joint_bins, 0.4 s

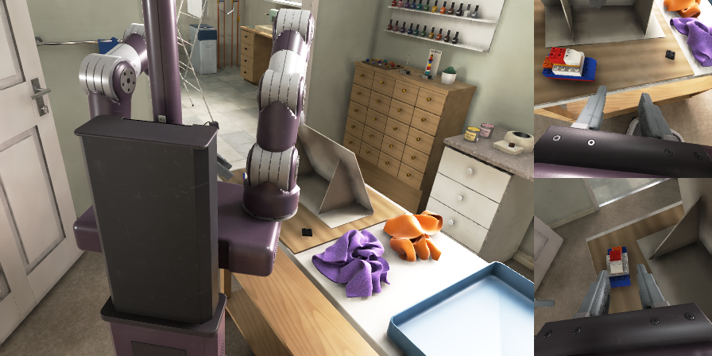R joints 3 21 12 130 138 30 16, 482 -135 1006, 62 30 -73, 44 -90 0, 41. L joints -9 7 54 107 105 44 16, 376 -10 954, 22 -71 -67, -95 -30 0, 48. Torso joints 734. Base. Camera -697 -266 1549, 87 10 -49, 15 -99 5

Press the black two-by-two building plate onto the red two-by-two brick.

173 94 95 155 11 136 210 110 67 136 141 107 179 120 122 129 127 128 128 128
